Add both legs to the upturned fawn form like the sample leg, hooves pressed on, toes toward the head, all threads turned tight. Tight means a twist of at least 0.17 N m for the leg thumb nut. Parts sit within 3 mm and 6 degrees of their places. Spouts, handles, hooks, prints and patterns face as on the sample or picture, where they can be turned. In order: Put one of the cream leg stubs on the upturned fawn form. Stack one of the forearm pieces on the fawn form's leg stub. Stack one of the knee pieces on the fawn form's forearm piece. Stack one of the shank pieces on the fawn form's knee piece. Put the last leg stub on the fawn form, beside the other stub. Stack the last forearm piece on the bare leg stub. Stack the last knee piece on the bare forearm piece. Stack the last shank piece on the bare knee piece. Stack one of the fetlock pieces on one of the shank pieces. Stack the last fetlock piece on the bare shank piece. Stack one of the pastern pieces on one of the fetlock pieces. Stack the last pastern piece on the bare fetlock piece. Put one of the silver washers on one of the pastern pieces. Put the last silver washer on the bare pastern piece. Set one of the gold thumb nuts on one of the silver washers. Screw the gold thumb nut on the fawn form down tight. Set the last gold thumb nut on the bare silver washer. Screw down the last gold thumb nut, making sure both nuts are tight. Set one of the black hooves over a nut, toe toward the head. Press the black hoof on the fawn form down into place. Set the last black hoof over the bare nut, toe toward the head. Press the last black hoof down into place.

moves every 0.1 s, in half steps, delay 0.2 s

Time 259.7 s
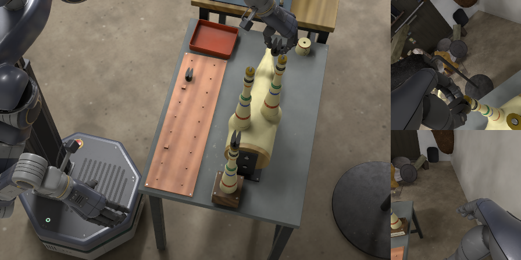C562 R449851389534587536572500431096t515488623i521606624m504606625r487607622l472604602e368871394 L564831495499600501405499532020t515474624i524439626m506440625r490458556l478459551e489809556

hold
hold
hold
hold
L499500502
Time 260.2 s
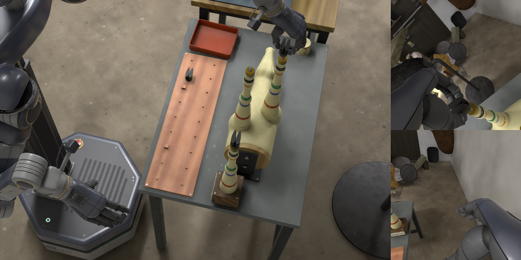C562 R449851389534587536572500431096t515488623i521606624m504606625r487607622l472604602e368871394 L567831495500600501406500533020t515475624i524439626m506440625r490457556l478459551e490809554

L499502502498496499500
L499506502498490499500
L499508502498490499500
L498508499498492499500
L497508501
L497508503
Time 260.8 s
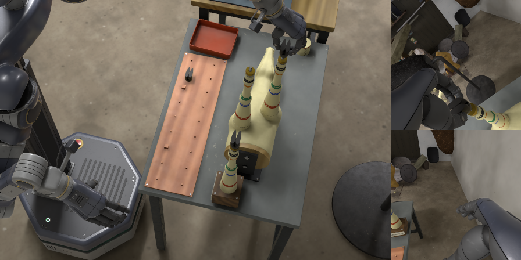C562 R449851389534587536572500431096t515488623i521606624m504606625r487607622l472604602e368871394 L568832495500600500404500528020t515475624i524439626m506440625r490457556l478459551e490810554

L497508503
L497508501
hold
hold
hold
